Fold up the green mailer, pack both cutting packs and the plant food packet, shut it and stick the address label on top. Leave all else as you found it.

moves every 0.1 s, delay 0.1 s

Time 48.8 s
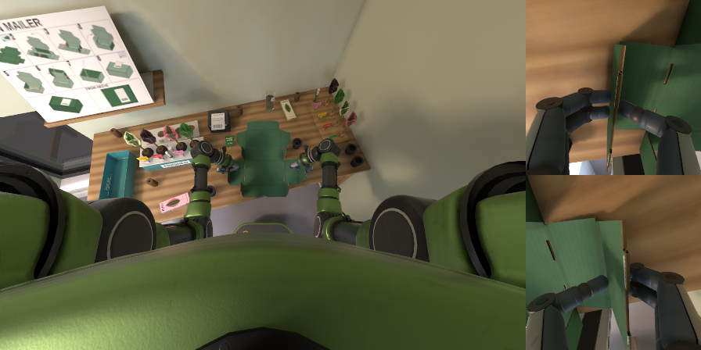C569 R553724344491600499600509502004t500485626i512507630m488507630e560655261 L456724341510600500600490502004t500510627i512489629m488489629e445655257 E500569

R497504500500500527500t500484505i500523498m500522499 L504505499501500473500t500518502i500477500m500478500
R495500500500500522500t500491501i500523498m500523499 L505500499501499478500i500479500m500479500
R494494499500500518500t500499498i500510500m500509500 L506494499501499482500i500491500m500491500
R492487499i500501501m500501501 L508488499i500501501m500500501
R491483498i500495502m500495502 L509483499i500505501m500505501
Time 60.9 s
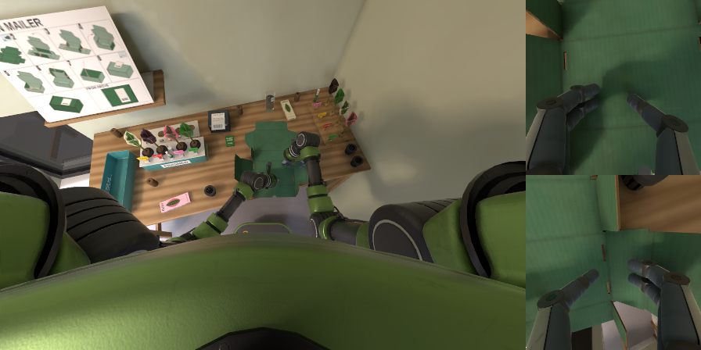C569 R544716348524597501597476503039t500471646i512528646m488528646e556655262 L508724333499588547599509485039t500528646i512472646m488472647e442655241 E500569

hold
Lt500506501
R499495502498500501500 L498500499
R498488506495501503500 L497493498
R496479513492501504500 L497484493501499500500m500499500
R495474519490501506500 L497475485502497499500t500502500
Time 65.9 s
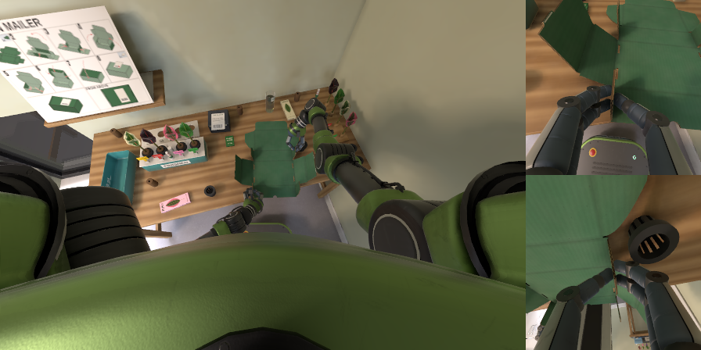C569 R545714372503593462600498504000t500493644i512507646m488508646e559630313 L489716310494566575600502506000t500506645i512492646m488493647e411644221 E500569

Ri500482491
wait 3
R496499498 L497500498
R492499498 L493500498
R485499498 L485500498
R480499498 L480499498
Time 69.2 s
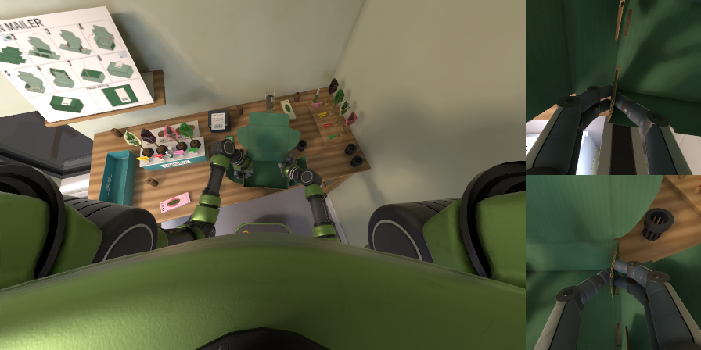C569 R533713351499567574600499502000t500493645i512508646m488506644e559653229 L478713331497599485600503503000t500506645i512493646m488492646e448655253 E500569

R502517489514500500500 L500516510
R502516492508500500500 L500516509
R501516495 L500516507
R501513498 L500514504t500479488i500518491
Rt500523486i500482491m500484492
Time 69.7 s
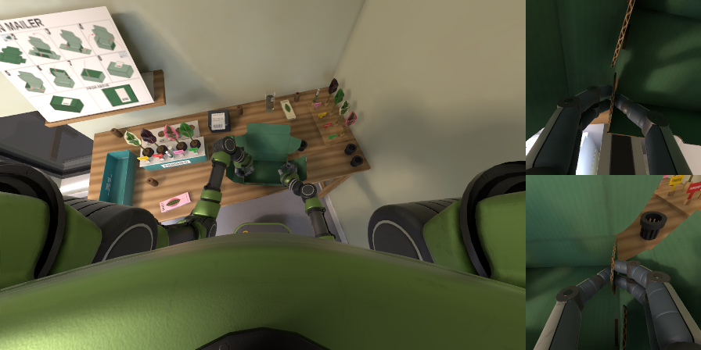C569 R534716346499553584600499502000t500493645i512507645m488506645e561651222 L478716335498599485600503503000t500506644i512492646m488492646e449655258 E500569

hold
hold
hold
R502507498498504500500 L501508501500504501500
R504508494499507500500 L503509504499507501500
R504508494502506500500 L503509505
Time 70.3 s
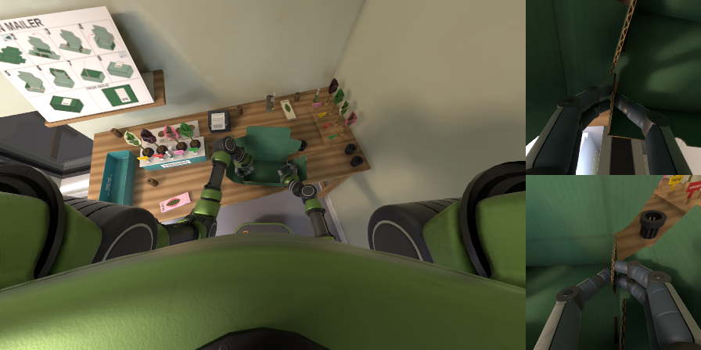C569 R534717346500553585600499501000t500493644i512508645m488507645e561651221 L478717336497599485600503502000t500506644i512492646m488492646e449655259 E500569

R502507496505504500500 L502507503500503500500
R501506497508501500500t500522487i500482492m500481490 L501505501501501500500
R500506497509501499500
R501506497509500499500 Li500519490m500524489
R501505498507500499500
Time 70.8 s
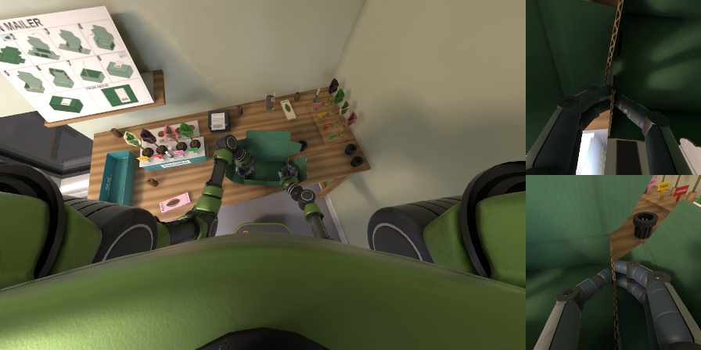C569 R535718344505546589600500495000t500494644i512507645m488508646e562651219 L478718336496599484600503495000t500506644i512492647m488492646e449655262 E500569

hold
hold
L500503499
hold
hold
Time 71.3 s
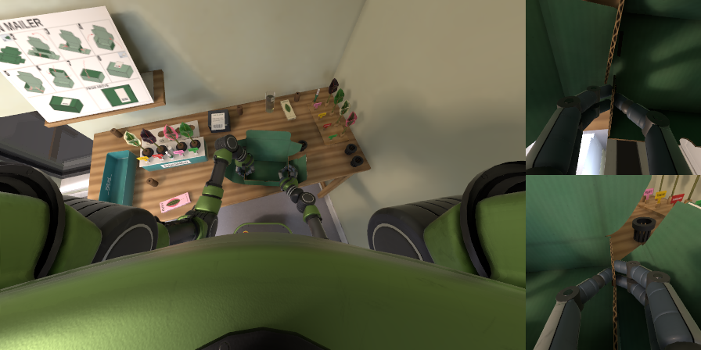C569 R535718344505540591600499495000t500493644i512507646m488507646e563651219 L479718336497599484600503495000t500506644i512492647m488492646e449655262 E500569

L500502499t500484492i500515492m500518492
L500501499t500494498i500505498m500506498
L500500499t500501500i500499500m500499500
L500497499t500502500i500498500m500498500
R500504499501500500500 L500488499t500503500i500497500m500497500
L500476500t500504500i500496500m500496500
L497461500503500500500t500513500i500489500m500488500
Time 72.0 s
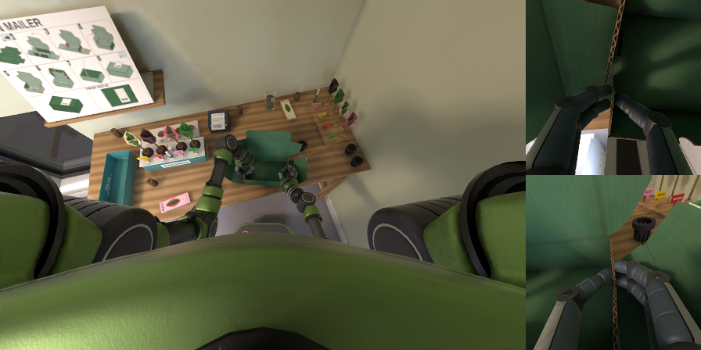C569 R535718343505541591600499495000t500493644i512507646m488507646e563651219 L478717336496599484600503496002t500509645i512489647m488490647e449655261 E500569

L493450500506501498500t500521500i500481500m500481500
L483445501515502495500t500519500
L472447503522503491500
L458461508528504489500t500505500
L447475514531504487500
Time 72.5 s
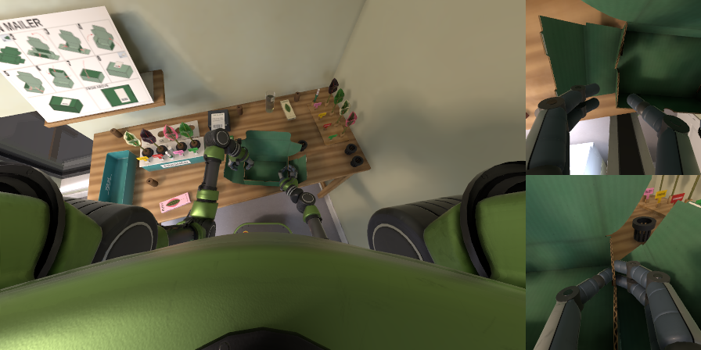C569 R535718343505540591600500495000t500493644i512507646m488507646e563651219 L474698337501600498600499494041t500530645i512471647m488472647e448655254 E500569

L440490518531504486500
L437499520531504486500
L441512522531504485500
L449525523530504486500
L466541522524503488500
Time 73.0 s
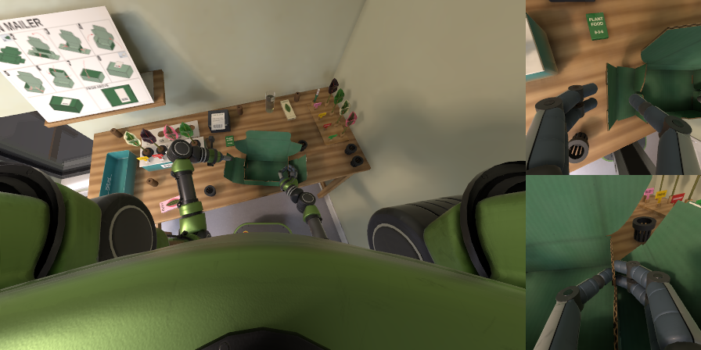C569 R535718344505540591600500495000t500493644i512507646m488507646e563651219 L451693346522589540597483484044t500531645i512470647m488470647e448656245 E500569

Rt500521488m500480489 L482552519518502491500
L495555515
L501549512505500498500
L503532507
L503516503
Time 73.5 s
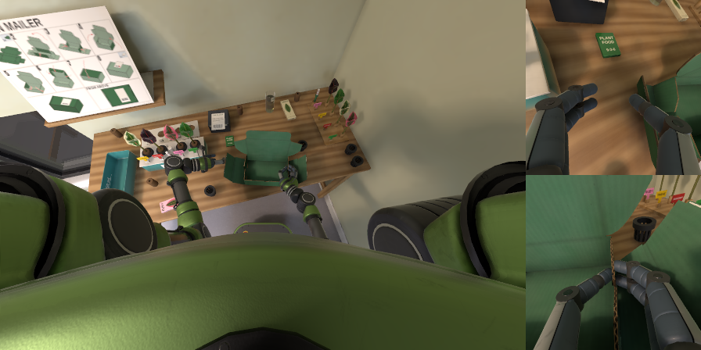C569 R535718343505541591600500495000t500493644i512507646m488507646e563651219 L443712354534573559594476476044t500531645i512470647m488470647e446656250 E500569

Lt500501500
hold
hold
hold
L500500500
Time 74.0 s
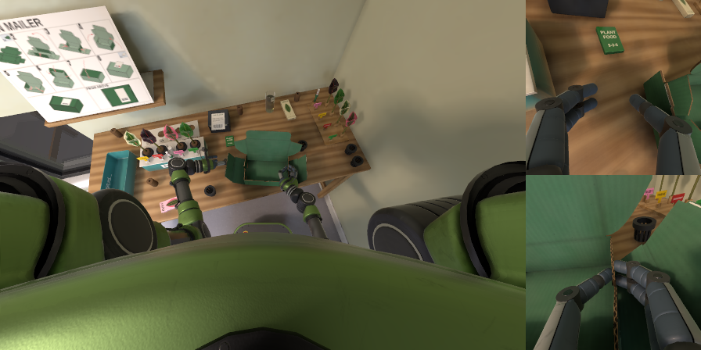C569 R535718343505540591600500495000t500493644i512507646m488507646e563651219 L443716355534573560594476476045t500532645i512470647m488470647e445655252 E500569

hold
Lt500500501
L501499500
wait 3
L520500499500501499500
L537499498500502497500t500500499
L544493497500504495500
L538486498500505494500
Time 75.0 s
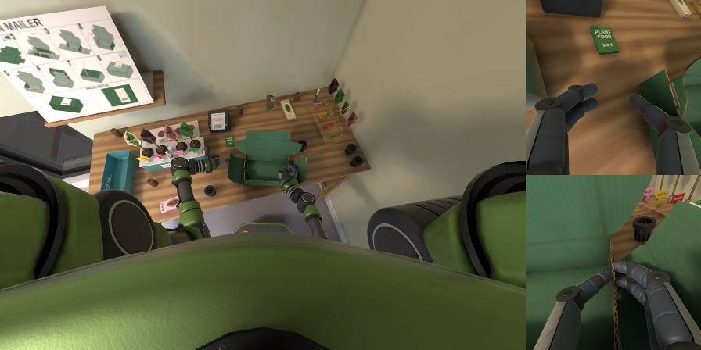C569 R535718343505540591600500495000t500493644i512507646m488507646e563651219 L448716355535572559594475475045t500532646i512470647m488470647e446656251 E500569

L532482500500506493500
L531484500500507492500
L532488500500508491500
L533491500499508490500
L532494500499508490500
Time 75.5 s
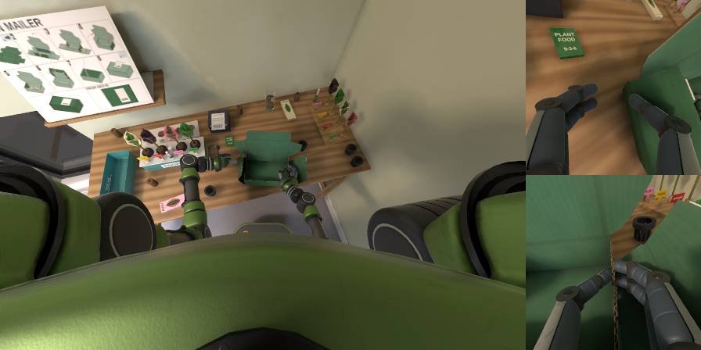C569 R535718343505541591600500495000t500493644i512507645m488507646e563651219 L463710355547569556588466467044t500530645i512470647m488470647e446656250 E500569

L530496501500508491500t500502501
L527497500500507491500t500503501
L525497500500506493500
L524500499
L521503498500501500500
